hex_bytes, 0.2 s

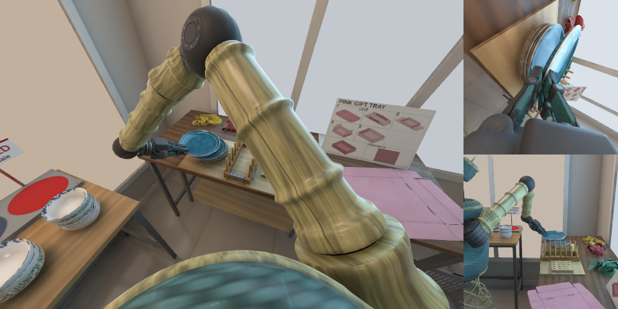R -235 490 561, 67 52 54, 45 -85 26, 6. Base. Head -11 43. Camera 611, 0 68 73, 100 0 0

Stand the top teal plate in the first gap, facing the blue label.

8948EB7357787C0A70FFF800800800800800
